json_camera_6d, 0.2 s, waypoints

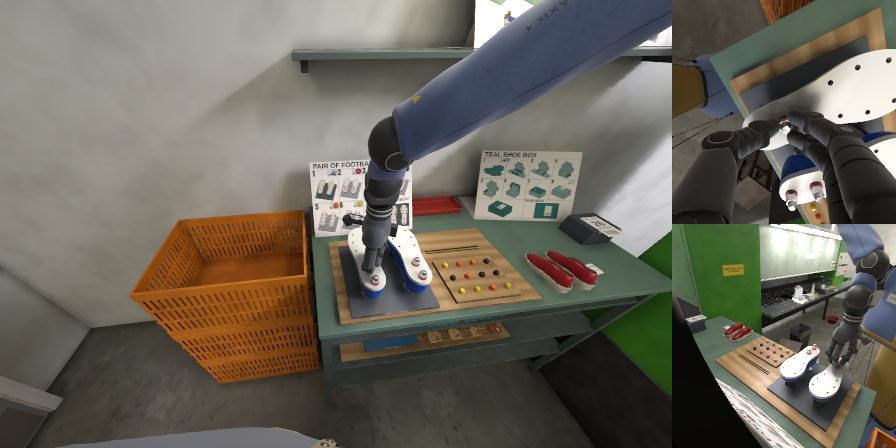R 100 112 635, 0 77 64, 34 -60 73, 8, tips 0 -17 178, 15 13 179, -15 15 178. Base. Camera 639, 0 -77 -64
{"arm": {"position": [0.100, 0.112, 0.635], "rotation": [-0.941, -0.214, 0.263, 0.339, -0.598, 0.726], "gripper": 0.008, "thumb": [0.000, -0.017, 0.178], "index": [0.015, 0.013, 0.179], "middle": [-0.015, 0.015, 0.178]}, "base": [0.000, 0.000, 0.000]}

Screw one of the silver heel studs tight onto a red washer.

{"arm": {"position": [0.099, 0.112, 0.637], "rotation": [-0.757, -0.415, 0.505, 0.654, -0.481, 0.584], "gripper": 0.000, "thumb": [0.000, -0.012, 0.176], "index": [0.015, 0.010, 0.178], "middle": [-0.015, 0.013, 0.177]}, "base": [0.000, 0.000, 0.000]}
